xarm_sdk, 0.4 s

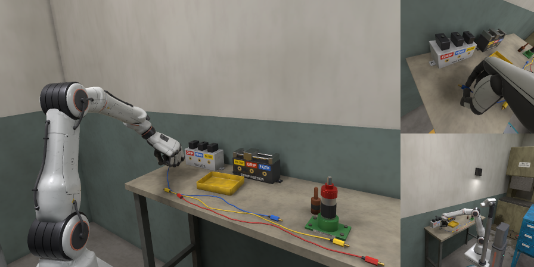R 655 158 903, 17 21 -96, 50 -86 -10, 0, tips 25 52 154, 26 79 157, 9 62 98, -14 58 87, -30 57 79. Base. Camera -213 -705 1355, 77 59 -24, 59 -80 -8
arm.set_servo_cartesian([655.3, 158.3, 903.1, -173.9, -14.4, 28.7])
arm.set_gripper_position(0)
arm.move_thumb(25.0, 52.2, 154.3)
arm.move_index(26.4, 79.2, 156.5)
arm.move_middle(9.0, 61.7, 98.2)
arm.move_ring(-13.8, 58.2, 87.3)
arm.move_little(-30.5, 56.7, 79.1)
base.move(0.0, 0.0, 0.0)

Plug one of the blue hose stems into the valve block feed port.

arm.set_servo_cartesian([706.4, 111.0, 901.2, -172.1, -13.9, 4.4])
arm.set_gripper_position(3)
arm.move_thumb(25.5, 61.7, 149.8)
arm.move_index(27.9, 69.2, 151.0)
arm.move_middle(9.0, 61.7, 97.3)
arm.move_ring(-14.2, 58.6, 86.0)
arm.move_little(-29.8, 56.7, 78.6)
base.move(-0.1, -0.1, 0.0)
